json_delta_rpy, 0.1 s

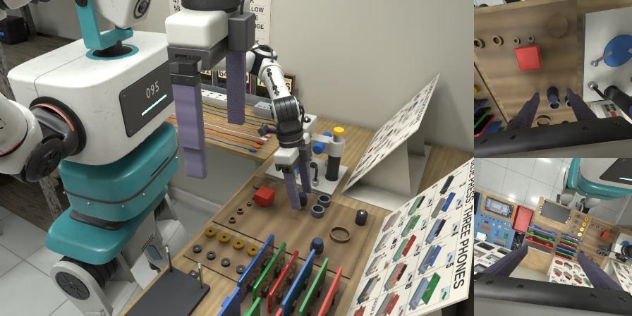R 383 -217 1256, 0 0 -100, 0 100 0, 128. L 444 198 848, 24 -5 -97, 19 98 0, 69. Base. Camera 551 -603 1503, -29 78 -55, 94 33 -2

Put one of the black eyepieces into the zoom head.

{"left": {"position": {"x": 0.3, "y": -0.7, "z": -0.5}, "grip": 0.34}}
